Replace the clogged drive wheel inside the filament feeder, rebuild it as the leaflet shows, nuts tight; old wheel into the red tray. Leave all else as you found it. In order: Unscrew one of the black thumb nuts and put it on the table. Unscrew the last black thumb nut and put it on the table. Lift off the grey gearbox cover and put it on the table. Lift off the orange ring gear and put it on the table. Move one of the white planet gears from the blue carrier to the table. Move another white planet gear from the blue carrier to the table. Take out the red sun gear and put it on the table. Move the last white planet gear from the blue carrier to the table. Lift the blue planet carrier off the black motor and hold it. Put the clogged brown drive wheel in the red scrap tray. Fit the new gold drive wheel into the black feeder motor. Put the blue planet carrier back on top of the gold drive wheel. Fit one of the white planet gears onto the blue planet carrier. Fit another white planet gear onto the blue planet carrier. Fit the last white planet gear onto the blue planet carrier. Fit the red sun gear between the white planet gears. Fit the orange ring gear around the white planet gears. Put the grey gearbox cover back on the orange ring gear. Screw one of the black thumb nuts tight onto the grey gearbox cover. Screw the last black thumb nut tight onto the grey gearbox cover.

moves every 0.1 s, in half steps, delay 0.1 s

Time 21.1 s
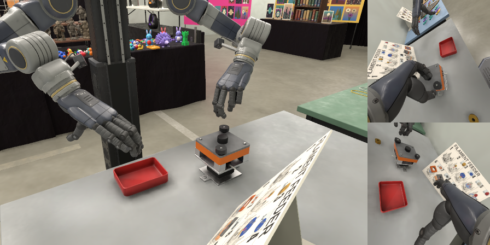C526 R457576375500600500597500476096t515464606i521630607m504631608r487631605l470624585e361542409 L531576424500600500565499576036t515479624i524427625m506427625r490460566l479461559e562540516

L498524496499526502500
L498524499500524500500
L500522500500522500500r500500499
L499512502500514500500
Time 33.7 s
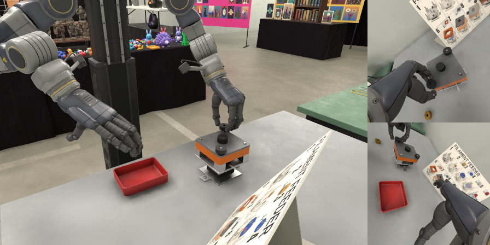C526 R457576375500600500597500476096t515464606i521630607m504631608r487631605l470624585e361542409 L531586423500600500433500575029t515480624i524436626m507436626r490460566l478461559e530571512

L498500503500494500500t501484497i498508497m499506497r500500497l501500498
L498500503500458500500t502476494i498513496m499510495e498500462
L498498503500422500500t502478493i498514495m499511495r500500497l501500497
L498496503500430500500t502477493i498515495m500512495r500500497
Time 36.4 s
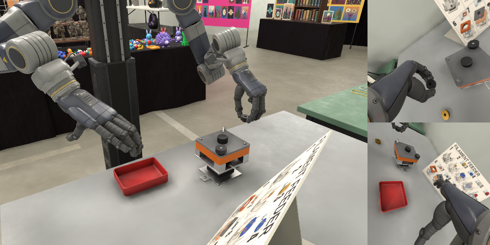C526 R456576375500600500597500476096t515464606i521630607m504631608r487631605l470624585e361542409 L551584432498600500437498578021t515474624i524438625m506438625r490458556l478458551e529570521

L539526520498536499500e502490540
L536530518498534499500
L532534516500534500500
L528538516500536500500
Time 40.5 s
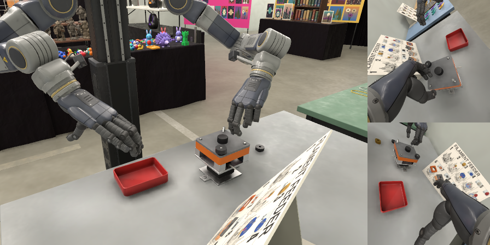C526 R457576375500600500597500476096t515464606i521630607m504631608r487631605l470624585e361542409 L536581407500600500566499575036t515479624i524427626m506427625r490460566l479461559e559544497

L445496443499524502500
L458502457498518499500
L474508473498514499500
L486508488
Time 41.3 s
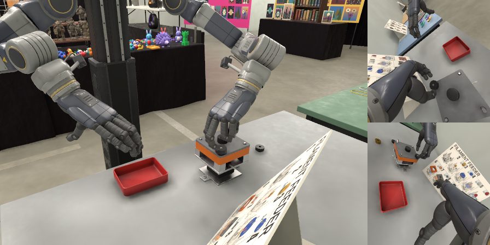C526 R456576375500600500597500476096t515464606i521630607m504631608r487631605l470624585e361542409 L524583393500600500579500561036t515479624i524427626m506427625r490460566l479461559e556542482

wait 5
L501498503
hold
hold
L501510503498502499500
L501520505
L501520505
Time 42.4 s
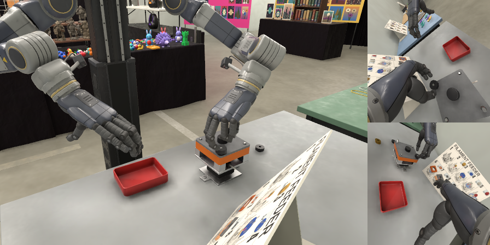C526 R456576375500600500597500476096t515464606i521630607m504631608r487631605l470624585e361542409 L525584394500600500580500560036t515479624i524427626m506427625r490460566l479461559e555543483

L501516503t500496500i500505500m500504500e500500500
L499512502i500506500
L502506501t500496500i500506500m500504500
L499502502t500496500i500506499m500504500
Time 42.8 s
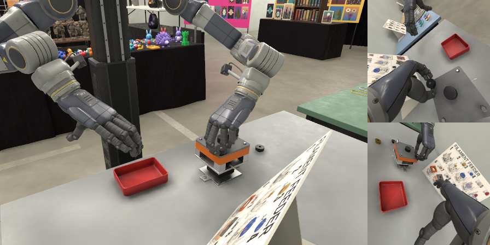C526 R456576375500600500597500476096t515464606i521630607m504631608r487631605l470624585e361542409 L525588394500600500580500560029t515476624i524432626m506431625r490460566l479461559e555543483

Li500501499m500504500
Lt500497500i499501500m500504500
Lt500501500m501500500
Lt501491498i499506499m500504499r500500499
L501500503501492498500t502481495i499511497m499508497r500500497l500500498
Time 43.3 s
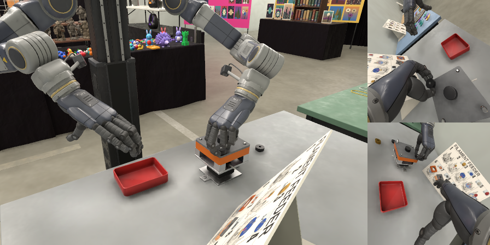C526 R456576375500600500597500476096t515464606i521630607m504631608r487631605l470624585e361542409 L525588394500600500580500560025t515474624i524434626m507434625r490460566l479461559e555543483

L501502503501458498500t502475492i498513496m499512495e494524527
L501500503500420500500r500500497l501500497e482548547
L502500504500404500500t502476492i498513496m500512495r500500497
L502500504498404499500l501499497
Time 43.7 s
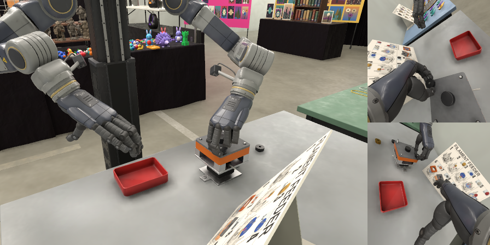C526 R456576375500600500597500476096t515464606i521630607m504631608r487631605l470624585e361542409 L524588394500600501549499587021t515471624i523435625m506435625r490460562l479461556e552551491

L502500501498402499500r500500497
L502500501500398500500m499513495l500500498
L503498502500396500500r500499497l500500498
L503500502498392499500
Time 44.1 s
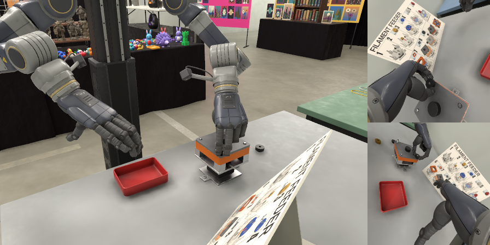C526 R456576375500600500597500476096t515464606i521630607m504631608r487631605l470624585e361542409 L524588394500600501477499597021t515471624i524436625m506435625r490460559l479461554e544559489

L503498502499410497500
L503498502499454497500r499499498l500499499
Lt503478493i498511497m500511496e501494489
Lt502482494i498509497m500509497
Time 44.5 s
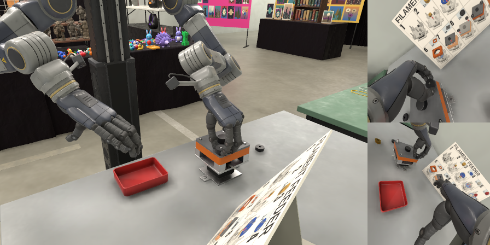C526 R456576375500600500597500476096t515464606i521630607m504631608r487631605l470624585e361542409 L524588394500600500432500573020t515471624i524436625m506435625r490459557l479460552e538560482

Lt503479493i498510497m499510496r500499499l500499499
L503500502500510500500t501488497i499506498m499506498
L503500502500526500500t500499500i500501500m500501500r500501500l500500501
L504498500500532500500t499501500i500499500m501498500r500501501l500501501
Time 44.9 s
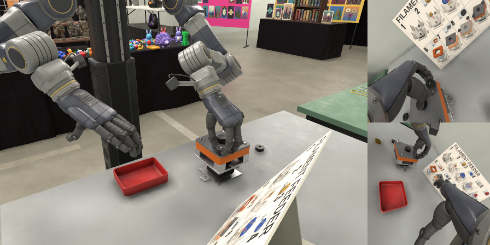C526 R456576375500600500597500476096t515464606i521630607m504631608r487631605l470624585e361542409 L524588394500600500436500577022t516472624i524436625m506435625r490458556l478459551e539560484

L506496497500520500500t499502500i500497500m500497500
L505496487t498502500i500496500m500495500
L496496470t498504499i500493500m500493500r500500502l501500501
L497496461m500495500l501501504
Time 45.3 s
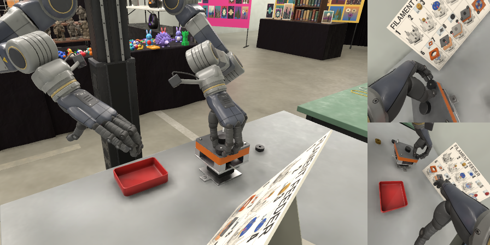C526 R456576375500600500597500476096t515464606i521630607m504631608r487631605l470624585e361542409 L525587392500600501445500583034t515481625i524432625m506431625r490459557l478460552e540558482

L508498461r500500504l501501503
L525496468t501491499r500501504l500501505
L539496483t499487499r500500502e515486497
L544496504t495485499r500500502l500499503e517492514
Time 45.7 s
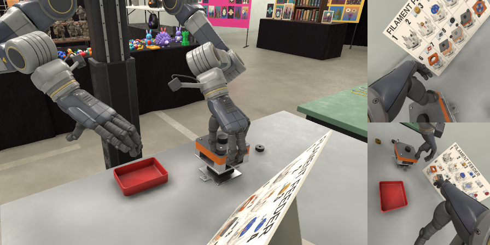C526 R456576375500600500597500476096t515464606i521630607m504631608r487631605l470624585e361542409 L527587384500600500445500583044t521486625i524428625m506427625r490460562l478461557e541555478

L538498526t490488499r500500502l501500502
L518500540t488496499
L491500543t495501500r500500502
L475496532t500505501r500500502
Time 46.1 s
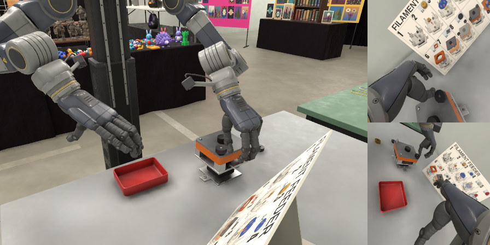C526 R457576375500600500597500476096t515464606i521630607m504631608r487631605l470624585e361542409 L533587390500600500445500583030t513472623i524428625m506427625r490460564l479461559e542558485

L464498514t502506501
L462500494t503506501
L467500477t506504501
L485498466t508501501
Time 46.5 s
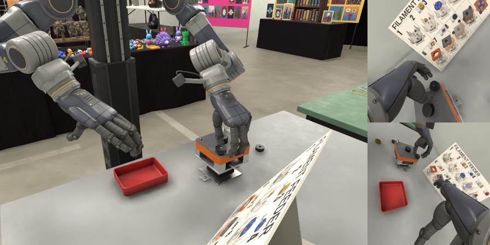C526 R457576375500600500597500476096t515464606i521630607m504631608r487631605l470624585e361542409 L526587391501600500445500584039t509482624i524428625m506427625r490460566l479461559e540558482

L506498462t508496500
L525498468t505492500e512480479
L539498483t501489499
L544498504t497488499
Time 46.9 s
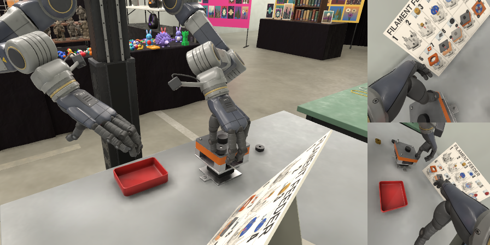C526 R456576375500600500597500476096t515464606i521630607m504631608r487631605l470624585e361542409 L527587384500600500446500584043t522485625i524428625m506427625r490460566l479461559e542555478

L536498525t493491499
L518498540t490498500
L496500544t491503500
L476502535t493507501
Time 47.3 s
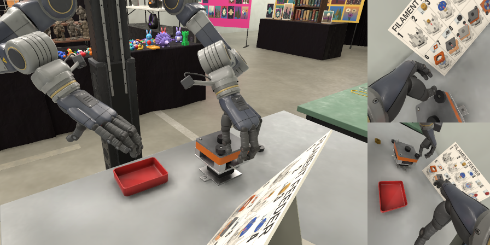C526 R457576375500600500597500476096t515464606i521630607m504631608r487631605l470624585e361542409 L533586389500600500445500583026t517469623i524428625m506427625r490460566l479461559e543558484

L462502518t496510501
L460500498t500511502
L466500478t503510501
L483498465t507505501
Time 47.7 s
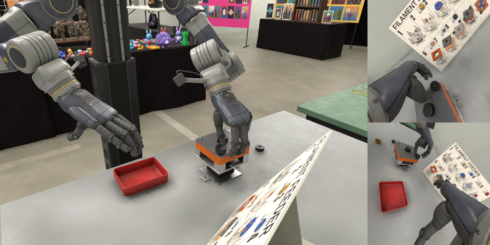C526 R457576375500600500597500476096t515464606i521630607m504631608r487631605l470624585e361542409 L526587392501600500445500584038t507481624i524428625m506427625r490460566l479461559e540558482

L504498461t509499501e505478466
L523498467t509493501
L540498482t505487500
L543498501t500483499
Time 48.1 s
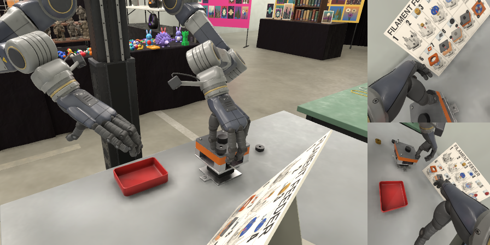C526 R456576375500600500597500476096t515464606i521630607m504631608r487631605l470624585e361542409 L526586385500600500446500584050t521492625i524428625m506427625r490460566l479461559e542555478

L539498525t494484498
L527498538t488488499
L504500546t485498500
L478502538t489505501
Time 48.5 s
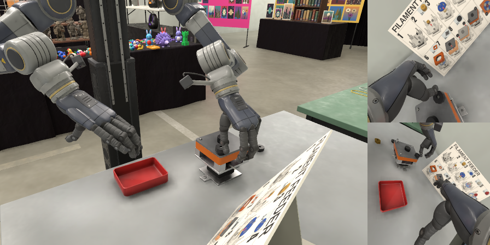C526 R457576375500600500597500476096t515464606i521630607m504631608r487631605l470624585e361542409 L532586389500600500445501583025t520467622i524428625m506427625r490460566l479461559e542558484

L461502519t493509501
L458500497t497512502e496496484
L464500477t502512502e499486469
L481500464t507508502
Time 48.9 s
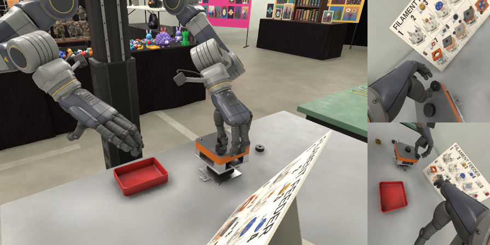C526 R457576375500600500597500476096t515464606i521630607m504631608r487631605l470624585e361542409 L526586392501600500445500583035t504478623i524428625m506427625r490460566l479461559e541558482

L502500460t511501502
L522500466t513493501
L539498481t510485500
L544498500t503479499
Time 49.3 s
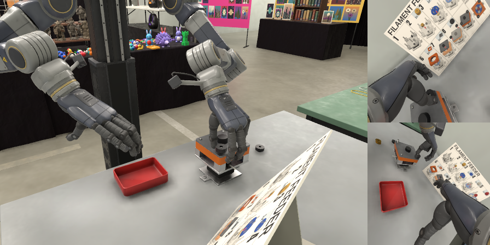C526 R456576375500600500597500476096t515464606i521630607m504631608r487631605l470624585e361542409 L526586385500600501446499584053t519496625i524428625m506427625r490460566l479461559e541555478

L541498521t496478499
L527498538t490484498
L506500547t486494499
L480500539t488503500e498512520
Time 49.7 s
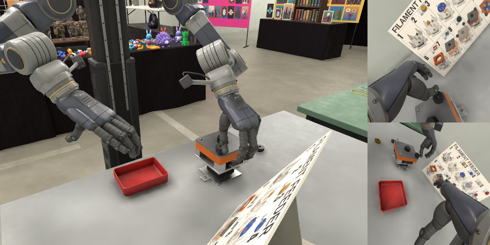C526 R457576375500600501597500476096t515464606i521630607m504631608r487631605l470624585e361542409 L532586389500600500445500583024t522466622i524428625m506427625r490460566l479461559e542558484

L461502519t492509502e495504501
L460502505t496513503e493502492
L474502501t501515503
L483504502t507514503
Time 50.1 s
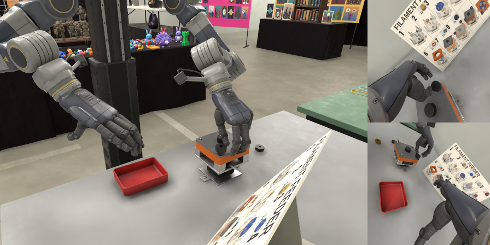C526 R457576375500600500597500476096t515464606i521630607m504631608r487631605l470624585e361542409 L527586393501600500445501583029t506471622i524428625m506427625r490460566l479461559e541559484

L489504507t509509502
L491502511t507504501
Lt503499500
Lt500497500
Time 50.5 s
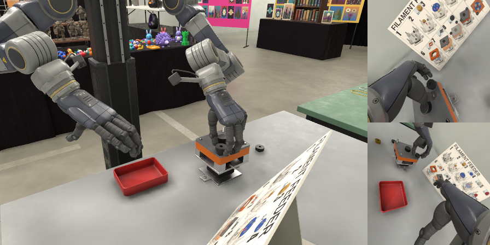C526 R456576375500600500597500476096t515464606i521630607m504631608r487631605l470624585e361542409 L525586394501600500445500584040t515483625i524428625m506427625r490460566l479461559e541560485

hold
hold
L504498498t500499500
L505496491
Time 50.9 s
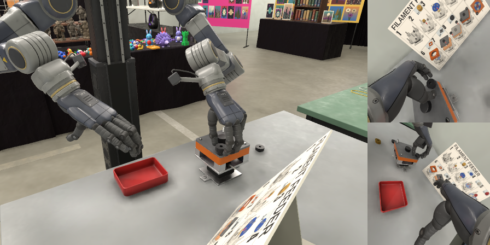C526 R456576375500600500597500476096t515464606i521630607m504631608r487631605l470624585e361542409 L525586394500600500445500584037t515480625i524428625m506427625r490460566l479461559e541559485

L498496478
L491498467
L501498462
L518498464t503492499
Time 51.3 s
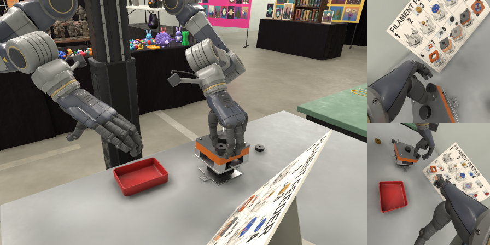C526 R456576375500600500597500476096t515464606i521630607m504631608r487631605l470624585e361542409 L524586388500600501446500584044t514486625i524428625m506427625r490460566l479461559e540557479

L535498479t501488499
L546498496t497487498
L542498519t493490498e514500524
L522500538t494497499e511508534
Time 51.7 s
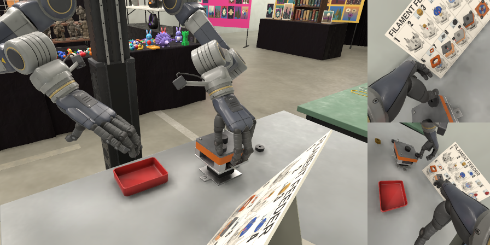C526 R456577375500600501597500476096t515464606i521630607m504631608r487631605l470624585e361542409 L531586384500600501445500584033t517475624i524428625m506427625r490460566l479461559e542555480

L500498541t498502501
L481498537t500505501
L467500522t501505501
L461500503t502504501
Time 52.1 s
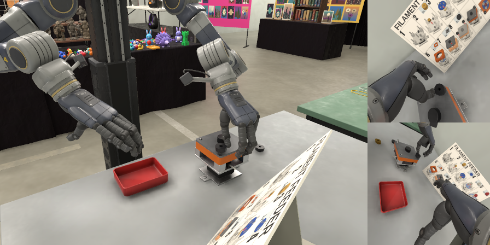C526 R457576375500600500597500476096t515464606i521630607m504631608r487631605l470624585e361542409 L530586392500600500445500584034t513477624i524428625m506427625r490460566l479461559e542559485

L468500484t504502501
L481500469
L500500463t503497500
L520500465t501494499
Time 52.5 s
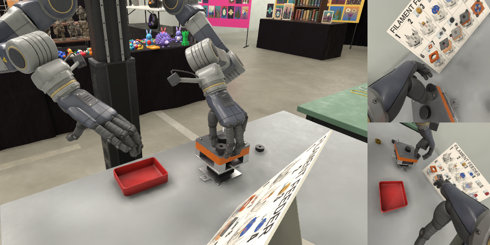C526 R456576375500600500597500476096t515464606i521630607m504631608r487631605l470624585e361542409 L524586388500600500446500584042t517484625i524428625m506427625r490460566l479461559e540557479

L536500481t498493499
L541498500e516492509
L536498523t495499500e517500523
L520500537t495502500
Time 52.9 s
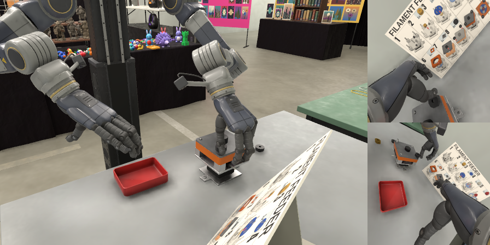C526 R456576375500600500597500476096t515464606i521630607m504631608r487631605l470624585e361542409 L531586384500600500445500584032t518475624i524428625m506427625r490460566l479461559e543555480

L500500541t496504500
L481500537t498505500
L468500523t500505500
L464500507t502504501
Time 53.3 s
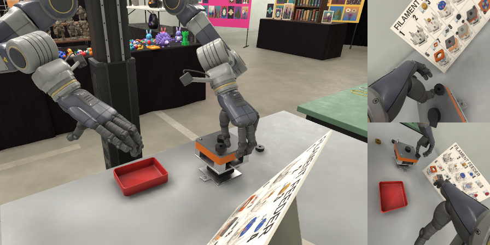C526 R457576375500600500597500476096t515464606i521630607m504631608r487631605l470624585e361542409 L530586392500600500445500584035t512478624i524428625m506427625r490460566l479461559e542559485

L477500501
L493498501t502501500i500504500m500504500
L496500507t502500500i500505500m500505500
L494502515t501499500i500505500m500505500
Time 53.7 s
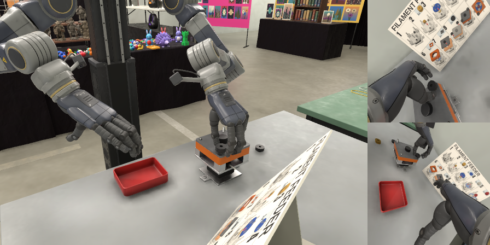C526 R456576375500600500597500476096t515464606i521630607m504631608r487631605l470624585e361542409 L526586392500600500445500584037t514481624i524430625m506429625r490460566l479461559e540559484

Li500505500m500505500
Li500505500m500505500
Li500501500m500505500
L499500502m500505500
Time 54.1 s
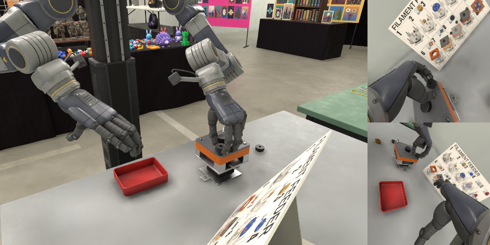C526 R456576375500600500597500476096t515464606i521630607m504631608r487631605l470624585e361542409 L525586394501600500445500584030t515480624i524434626m506436625r490460566l479461559e540560485

Lt500498500i499502500m500501500
L498498503500492500500t501492499i499505499m500502499
L498500503500454500500t501483497i499509498m500506497r500500497l500500498e485496466
L500500504500420500500t502476494i498514496m499511495l501500497
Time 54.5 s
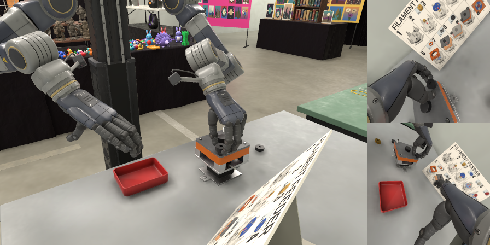C526 R457576375500600500597500476096t515464606i521630607m504631608r487631605l470624585e361542409 L525586394500600500439500580025t515476624i524435626m506437625r490460565l479461559e539560482

L498496503500430500500t502479493i498514495m499511495r500500497
L499492502498458499500t503477493i497516495m499512495r500500497l501499497
L501488503498482499500
L501484503r500500497l500500498
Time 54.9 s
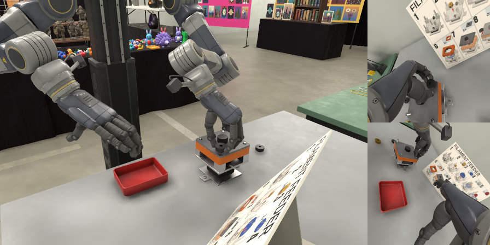C526 R456576375500600500597500476096t515464606i521630607m504631608r487631605l470624585e361542409 L525586394500600500412501547020t514473624i524436626m505440624r490460561l479461556e534559474

L501484503t503477492m500510496r500499497l500500498
L499484502
L499488502t503476492i498515495r500499497l500499498
hold
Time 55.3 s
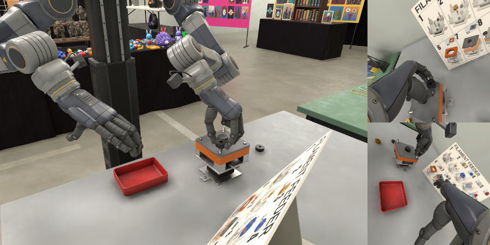C526 R456576375500600500597500476096t515464606i521630607m504631608r487631605l470624585e361542409 L525582394501600500412501547020t515473624i523437626m505440624r490459558l479460553e534558473

hold
Lr499499499l500499499
hold
L501498503
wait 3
